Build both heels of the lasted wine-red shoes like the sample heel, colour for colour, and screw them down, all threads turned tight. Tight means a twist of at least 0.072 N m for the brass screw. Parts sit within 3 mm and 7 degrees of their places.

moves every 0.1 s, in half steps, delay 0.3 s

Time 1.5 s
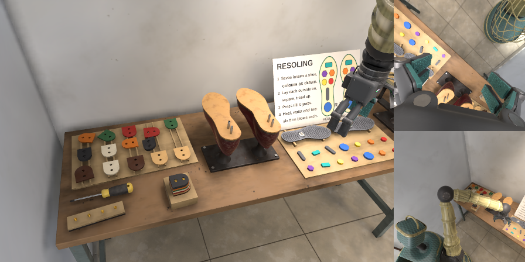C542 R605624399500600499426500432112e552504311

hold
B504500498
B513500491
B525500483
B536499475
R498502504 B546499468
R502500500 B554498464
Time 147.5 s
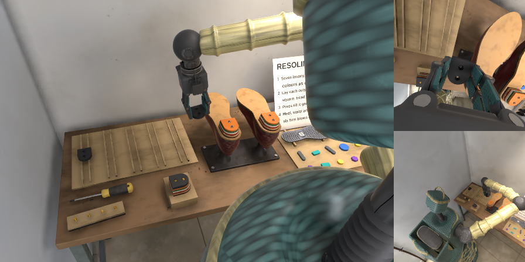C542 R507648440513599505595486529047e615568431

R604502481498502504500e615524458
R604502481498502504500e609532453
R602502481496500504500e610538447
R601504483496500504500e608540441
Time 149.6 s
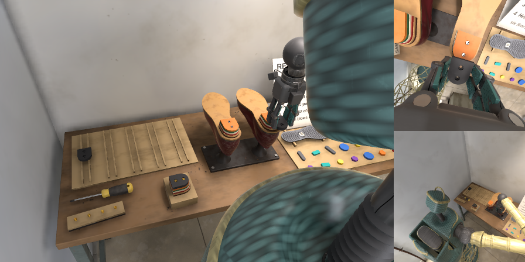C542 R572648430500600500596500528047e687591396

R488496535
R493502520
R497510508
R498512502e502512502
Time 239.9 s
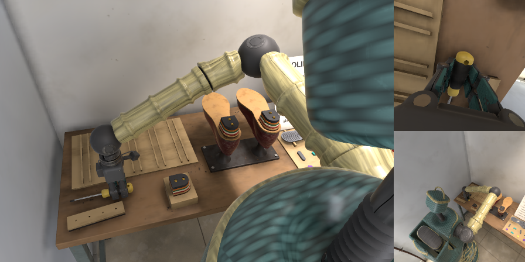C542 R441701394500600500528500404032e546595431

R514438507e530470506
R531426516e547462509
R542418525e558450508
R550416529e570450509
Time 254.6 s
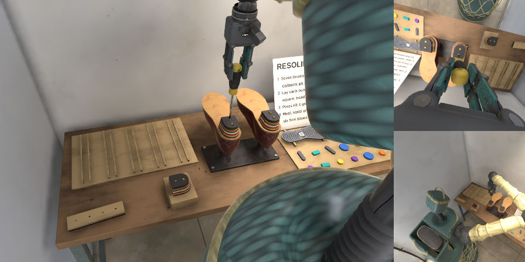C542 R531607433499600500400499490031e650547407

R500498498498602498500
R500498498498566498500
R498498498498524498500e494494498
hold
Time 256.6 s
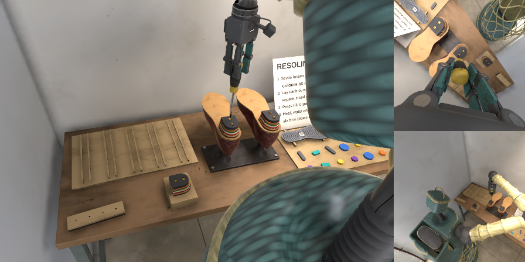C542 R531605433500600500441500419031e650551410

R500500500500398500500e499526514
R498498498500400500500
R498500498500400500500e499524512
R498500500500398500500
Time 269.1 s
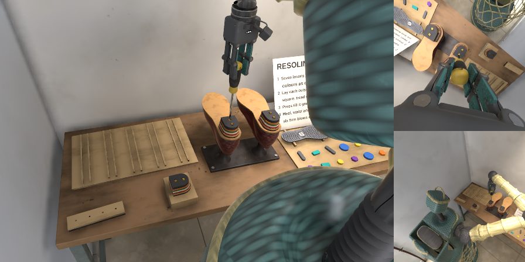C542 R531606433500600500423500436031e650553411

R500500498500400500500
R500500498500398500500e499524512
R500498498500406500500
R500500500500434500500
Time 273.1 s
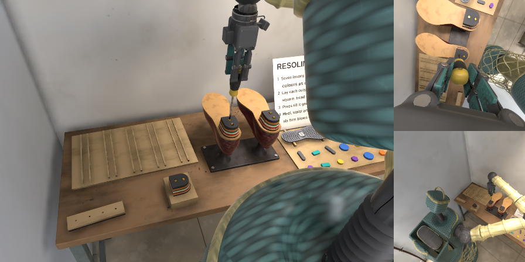C542 R532608432500600501516501401031e651561415

R498504502500604500500e497478490
R498504502498606500500
R498504502498590500500e499478490
R500504500500562500500
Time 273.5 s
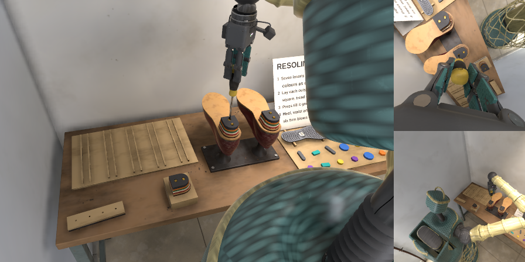C542 R531608432500600500442500419031e650556413

R500504500500542500500
R500504500500536500500e498496498
R498504500500534500500
R498504500500534498500
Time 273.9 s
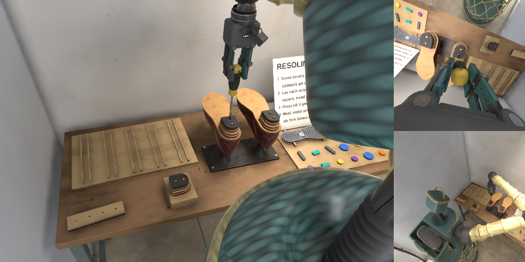C542 R531608433500600500404500471031e650551410

R500504500500542500500
R500504500500568500500e499486492
R502504500500594500500
R500504500498604498500e493470485
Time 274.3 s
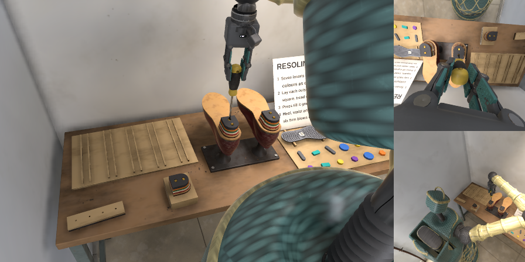C542 R531608433500600500400500497031e650549409

R500502498498602498500
R500494498498566498500
R500486498e496488494
R500486498498490498500e498504504
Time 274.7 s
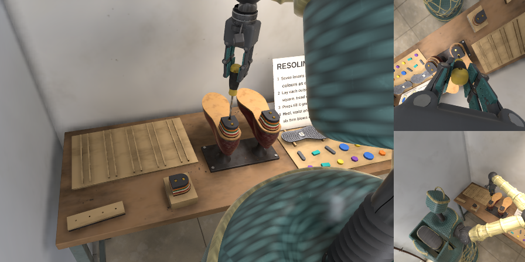C542 R531608433499600501418499558031e649544406

R500494500500472500500e502510506
R498498500500466500500
R498498500500466500500
R498500500500466500500e501514508
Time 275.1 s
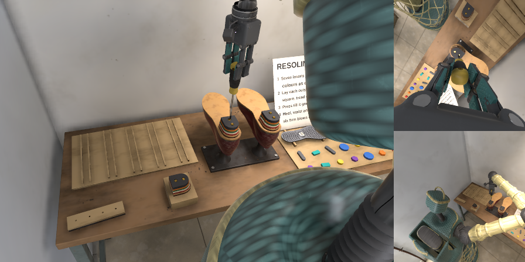C542 R531606433500600500435500576031e649541405

R498500500500466500500
R500498500500448500500
R500498498500420500500e505526514
R498500498500402500500
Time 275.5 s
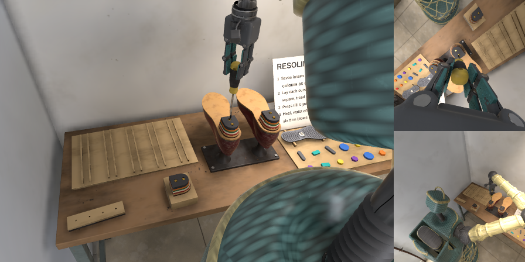C542 R531606433500600500418500557030e649544406

R498502500500394500500e503532518
R498500498500394500500
R498500496498398500500e501528516
R498498496500400500500
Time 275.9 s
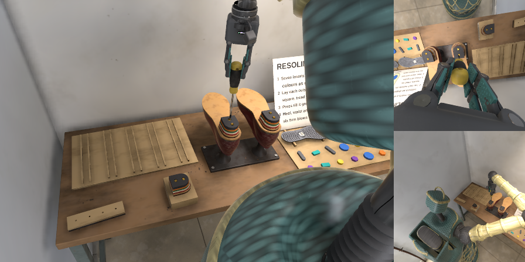C542 R531606433500600500400500504030e650548409

R498500500500398500500e501528514
R500500498500398500500
R500500498500400500500e499526514
R500498498500398500500
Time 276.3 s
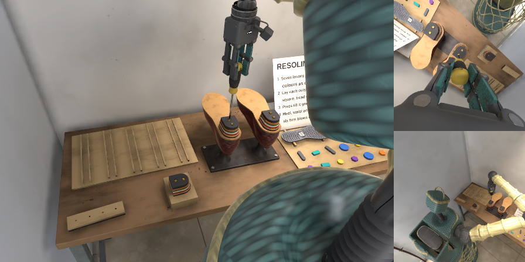C542 R531606433500600500427500432030e650554412

R498500498500398498500e499522512
R498500498500398500500
R500500498498398500500e501524510
R502498498500400500500
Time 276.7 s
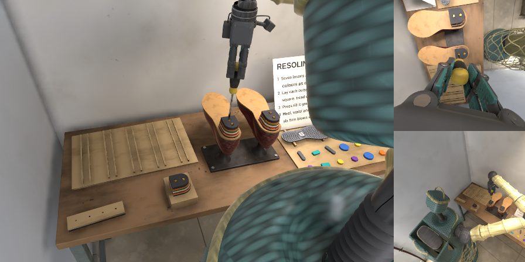C542 R531606433500600500496500400030e650560415

R500500500500410500500e499522510
R500498500500436500500
R498500500500458500500
R498498498500466500500
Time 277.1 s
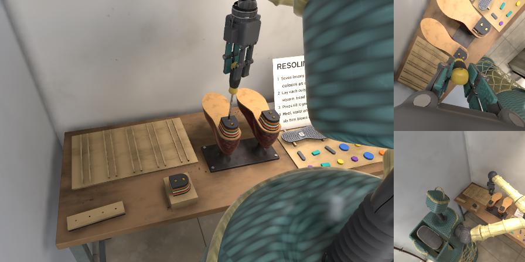C542 R531606433500600500568500426030e650565417

R500498498500466500500
R500500500500466500500e500512504
R500500500500466500500
R500500500500446500500
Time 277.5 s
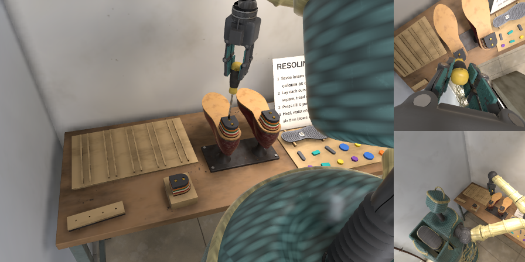C542 R531606433500600500591500458030e650567418

R500498498500418500500e497516508
R500498498500404498500
R498500502500400498500e495520510
R498500502498414500500
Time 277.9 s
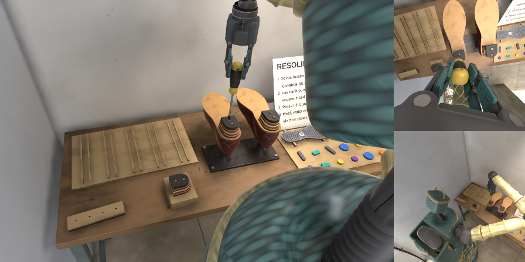C542 R532606433500600500599500489030e650569419

R500500500498454500500
hold
hold
hold
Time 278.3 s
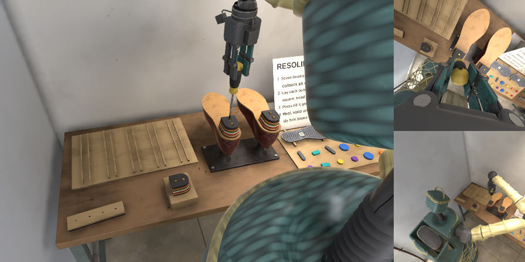C542 R531606433500600500583500556030e649573421

R498502504
R500504506
R500510504
R500514500502506500500
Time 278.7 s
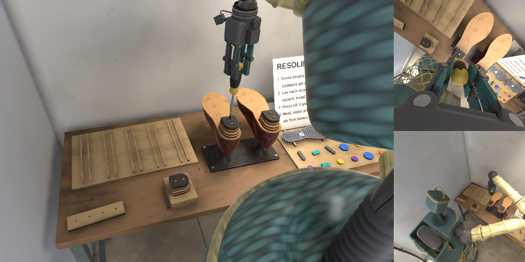C542 R532606433500600500579500561030e649573421

R500508498502542500500e504500498
R500504498500582500500e502492496
R500504496500598500500
R500504496500602500500e505484492
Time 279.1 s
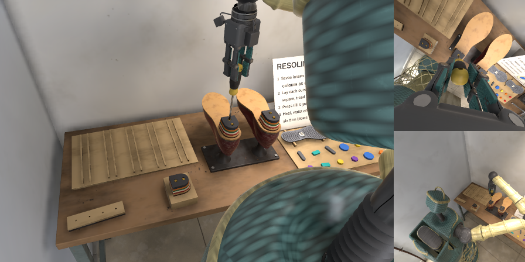C542 R532608434500600500580500560031e649574421

R500504494500602500500
R498504496500602500500e503484492
R498504496500602500500
R496504496500602500500e501480492
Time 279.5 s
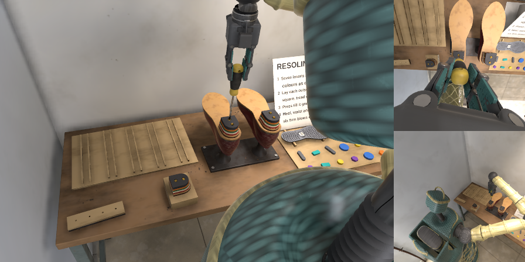C542 R532608433500600500600500495031e650571419

R496504496500604500500
R496504498500602500500e501480492
R494504498500602502500
R494504500500602502500e499482492
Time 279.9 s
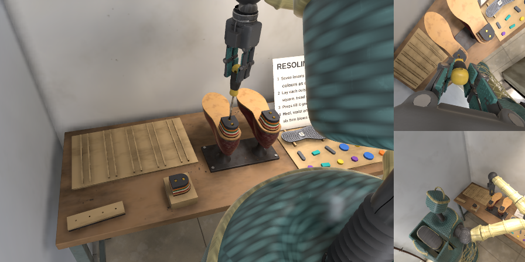C542 R532608433500600500568500426031e651566417

R496504500500602500500
R496504500500602502500e499482492
R496504500500602502500
R496504502500602502500e499478490
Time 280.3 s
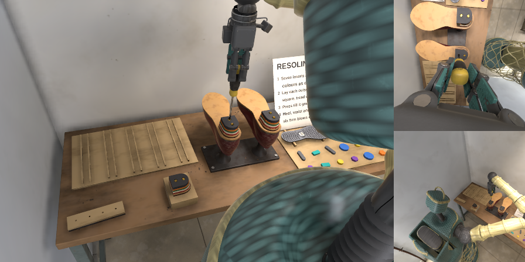C542 R531608432500600501496501400031e650561415

R496504502500602500500
R498504502500602500500e499478488
R500504502500606502500
R500504502500606502500e501476486
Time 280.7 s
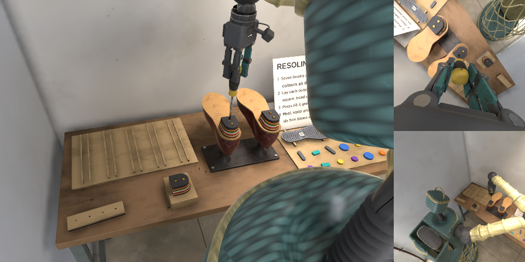C542 R531608433500600500427500432030e650556413

R500504502500608500500
R498504500500598500500e497474486
R498504500500572500500
R500504500500546500500
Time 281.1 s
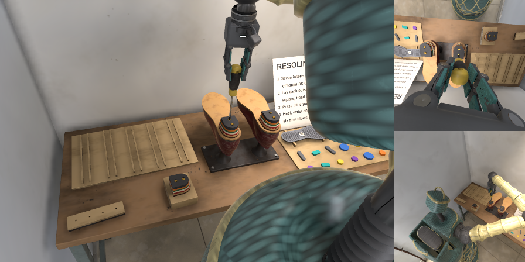C542 R531608433499600500400499504030e650550410

R502504500500536500500e500494496
R500504500500534500500
R500504500500534500500
R500502498500534498500
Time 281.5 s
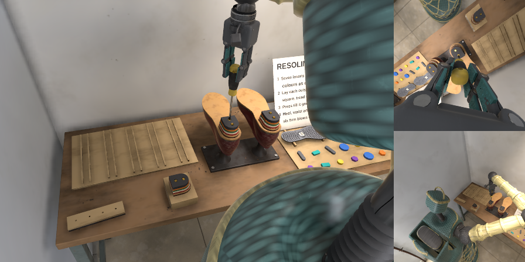C542 R531608433500600500418500557031e649545407

R500496498500522498500
R500486498500506498500e498498500
R498484498498464498500e499510508
R498492500498420500500e501524516
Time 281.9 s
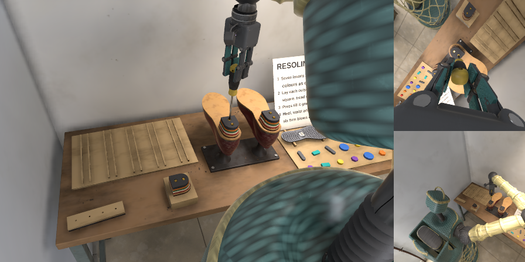C542 R531608434499600500436499577030e649543406

R498498500500398500500e505532518
R498500500500396500500
R498500498500396500500e503530516
R496500498500394500500
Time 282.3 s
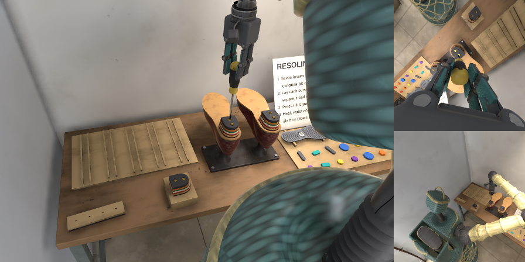C542 R531606433500600500418500557030e649545407

R498500498500410500500e501526514
R500500500498440500500
R500500500500460500500
R498500498500466500500
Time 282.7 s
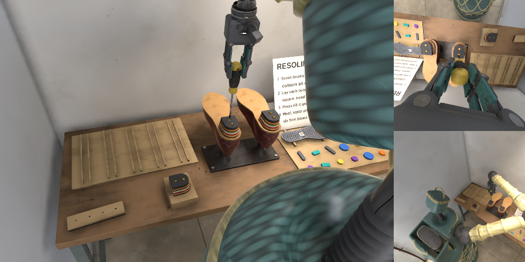C542 R531606433500600500402500480030e650552411

R498498498500466500500
R498498498500466500500e500512506
R500498498500462500500
R500500500500438500500
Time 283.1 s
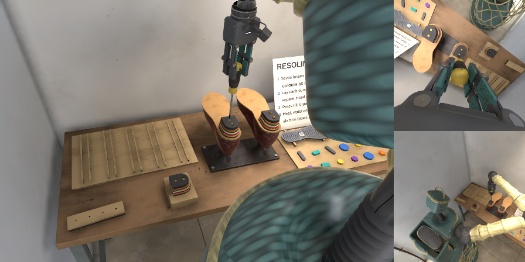C542 R531606433500600500417500445030e650554412

R498500498500412500500e499522512
R498500498500400500500
R500500498500400500500e499524512
R500498498500400500500
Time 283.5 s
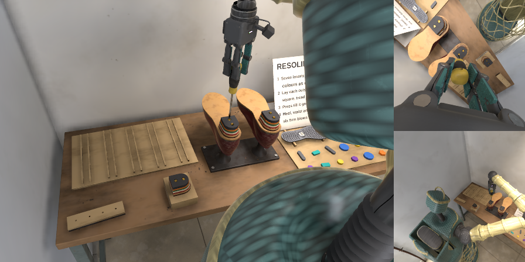C542 R531606433500600500441500419030e650557413

R500500498500398500500e499524512
R500500498500398500500
R500500500500398498500e497524512
R500498500500398498500
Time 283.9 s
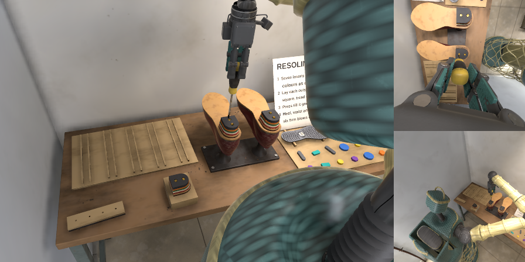C542 R531606433500600500513500401030e650562416

R500500498498400500500e497524510
R500500498498398500500
R502500500500398500500e499522508
R500498500500402500500
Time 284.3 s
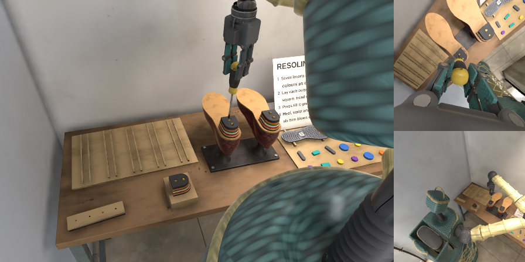C542 R531606433500600500579500439030e649567418

R498500500500422500500
R498500500500450500500e498512506
R500498500500464500500
R500498500500466500500
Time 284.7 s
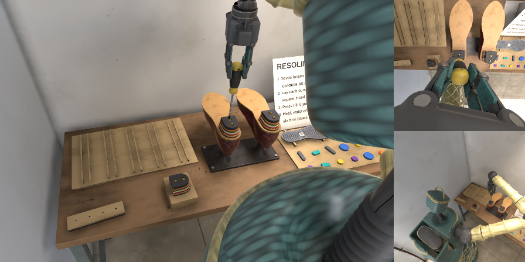C542 R531606433500600500599500512030e649571420

R500500498500466500500
R498500498500466500500
R498498500500470500500
Re498508504
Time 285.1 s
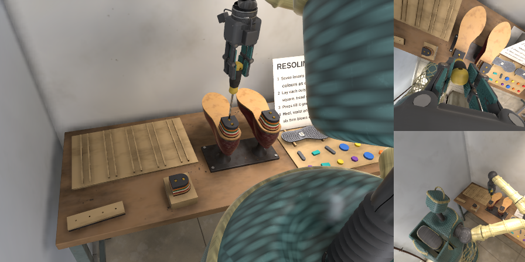C542 R531606433500600500590500544030e649573421

R500500498500496500500
hold
hold
R500500502
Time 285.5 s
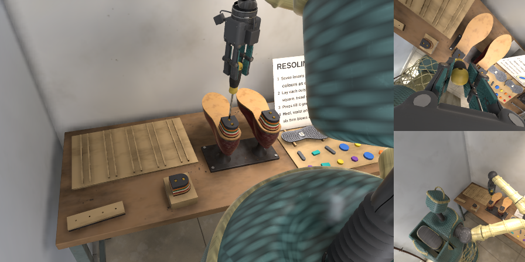C542 R531606433500600500579500561030e649574421

R502504504
R502510504
R500514500500506500500
R500508498500542500500
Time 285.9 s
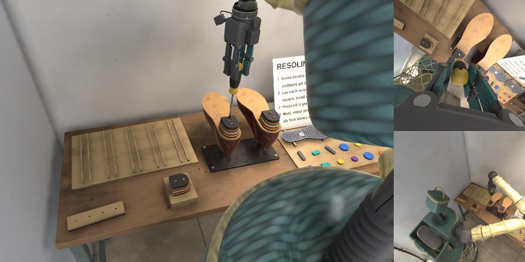C542 R532606433500600500579500561030e649575421

R500504496500580498500e502486494
R500504496500596498500
R500504496500598500500e502488494
R500504496500600500500
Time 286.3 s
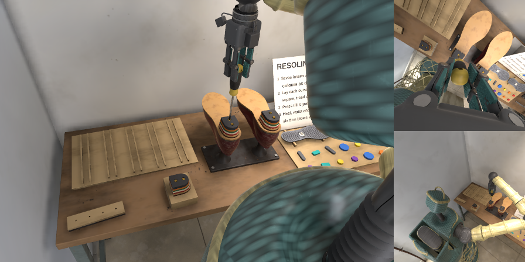C542 R532608434500600500586500550031e650575421

R500504496498600500500
R498504496498600500500e500484494
R498504496498598500500
R496504496498600500500e498482494
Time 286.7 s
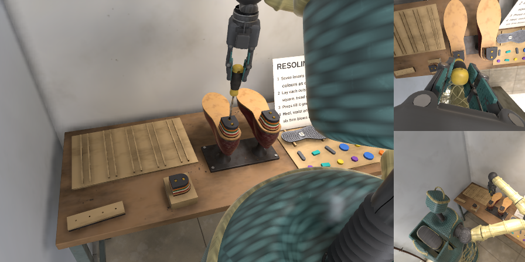C542 R532608433500600501598500479030e651571419

R496504496498600498500
R496504498498598500500e496482494
R496504498498596500500
R496504500498578500500e496486496
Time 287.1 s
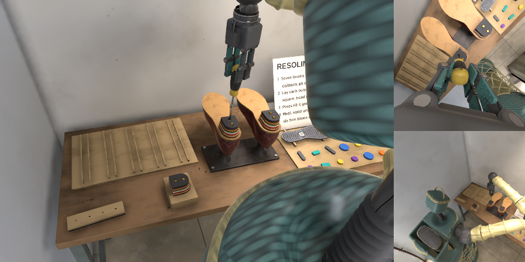C542 R532608432499600501556501417030e651567417

R498504500498560500500
R498504500498550500500
R498504500498550500500e498492498
R498504500498550500500
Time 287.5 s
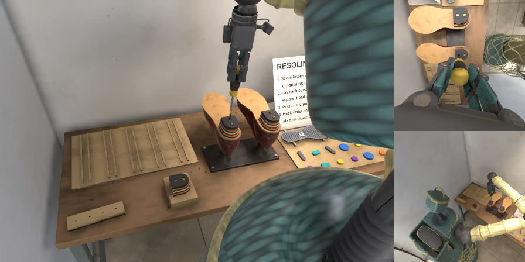C542 R531608432500600501491501400030e651562416

R498504500498548500500
R498504500500548500500e498492496
R498504500500550500500
R498504500498550500500
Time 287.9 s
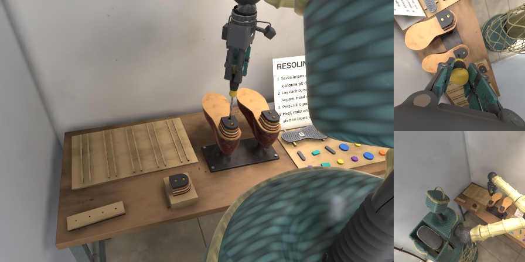C542 R531608432500600500454500411030e651560415

R498504500498548500500e498490496
R498504500500548500500
R498504500500548500500e500492496
R500504500500550500500
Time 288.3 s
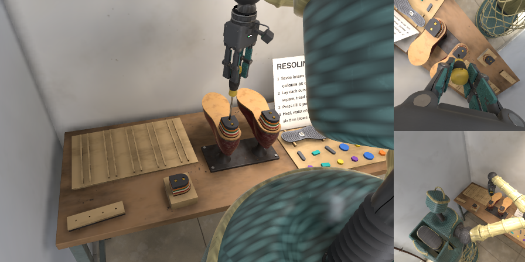C542 R531608433500600500425500434030e650557413

R500504502500550500500
R500504502500548500500e498492496
R500504500500548500500
R500504500500550500500
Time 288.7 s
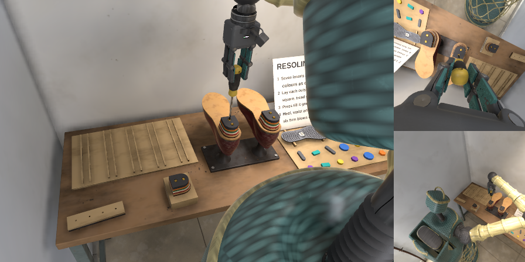C542 R531608433500600500406500466030e650555412

R500504500500550500500e498490496
R500504500500548498500
R500504502498548498500
R500504500498550498500e498488494
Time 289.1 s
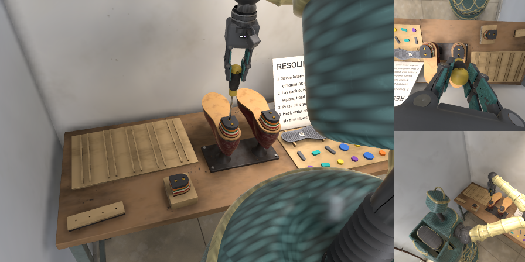C542 R531608433499600500400499503030e650552410

R500504498500550498500
R502504498500548498500
R502504500498548498500e498488494
R500504500498550498500
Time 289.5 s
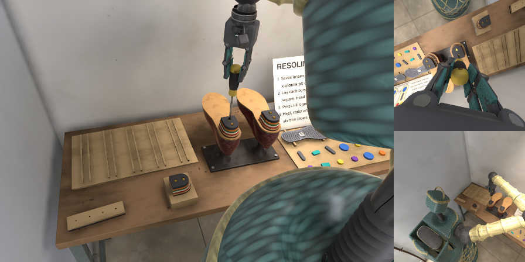C542 R531608433499600500408499540030e650549409

R500502498498546498500
R500500500500488500500e502506502
R500500500500470500500
hold
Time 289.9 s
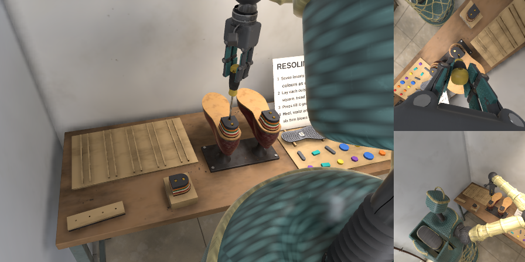C542 R531608433499600500429499571030e650546407

hold
hold
R498502498500524500500
R500502500500544500500
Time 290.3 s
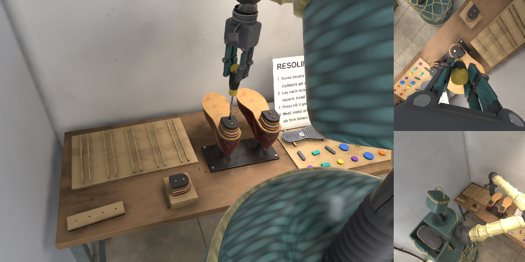C542 R531608434498600500426499567030e650547407

R500502500500532500500
hold
hold
hold
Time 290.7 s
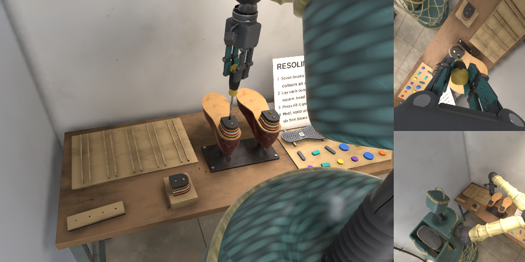C542 R531608434499600501438499578030e650545406

R500502500500496500500e500508506
R498498498500492500500e502508506
R498492500500492500500
R500484500500494500500
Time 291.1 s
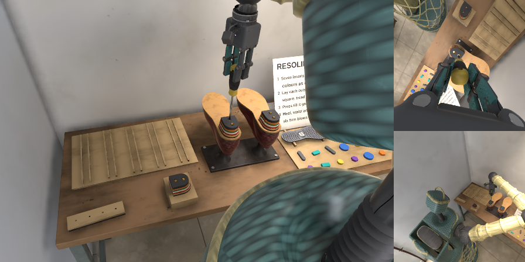C542 R531608434499600500441499581031e650544406

R500482498500480500500
R498488498500458500500
R498492500500432498500e501520512
R498492498500410498500e503530516
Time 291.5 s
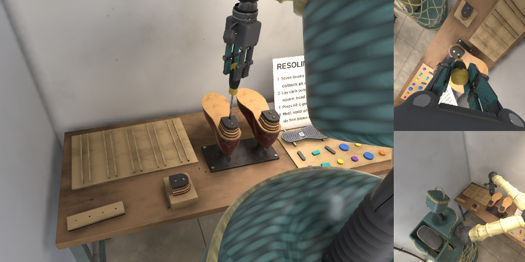C542 R531607434499600500437499578030e650545406

R498494498502400500500e503530516
R498494496502396500500
R498494494500396500500e501524514
R498494494500398500500
